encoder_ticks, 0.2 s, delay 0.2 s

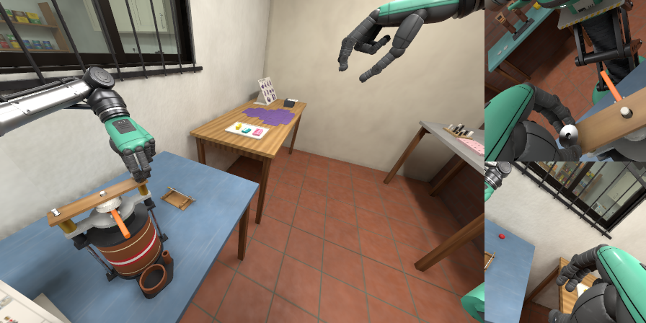R joints 89 82 -29 96 111 -87 -12, 433 -373 549, 28 20 -94, 77 54 35, 30, tips 15 24 124, 24 69 126, 6 69 125, -10 40 66, -22 39 59. L joints 104 17 -89 43 129 -114 -108, 536 113 299, -4 1 -100, 82 57 -3, 21, tips 16 -28 124, 23 -64 125, 6 -63 124, -10 -43 56, -22 -42 51. Torso joints 239. Base. Head -19 27. Camera 145 -28 569, 78 -29 -56, -32 -95 4
3062,2976,1716,3135,3314,1062,1917,30,15,24,124,24,69,126,6,69,125,-10,40,66,-22,39,59,3237,2240,1030,2543,3511,752,819,21,16,-28,124,23,-64,125,6,-63,124,-10,-43,56,-22,-42,51,239,0,0,2048,1835,2357

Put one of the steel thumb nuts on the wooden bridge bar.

3062,2975,1716,3136,3314,1061,1918,30,15,24,124,23,70,126,6,69,125,-10,40,65,-21,39,59,3231,2310,1050,2637,3524,838,949,25,17,-25,125,24,-66,125,6,-66,125,-10,-43,56,-22,-42,51,239,0,0,2048,1835,2357
